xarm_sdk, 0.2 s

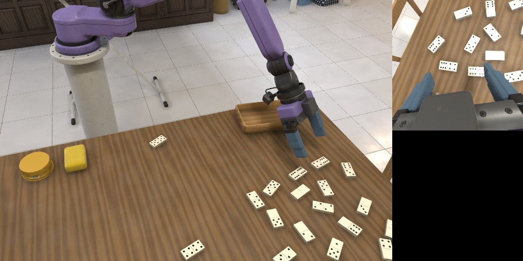R 675 56 83, 54 -14 -83, -23 -97 1, 94. Camera 713 -635 675, -35 66 -66, 89 46 -1
arm.set_servo_cartesian([675.4, 55.8, 83.3, 179.5, -33.9, -13.2])
arm.set_gripper_position(850)

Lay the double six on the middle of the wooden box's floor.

arm.set_servo_cartesian([670.9, 27.1, 67.4, 179.9, -33.6, -21.9])
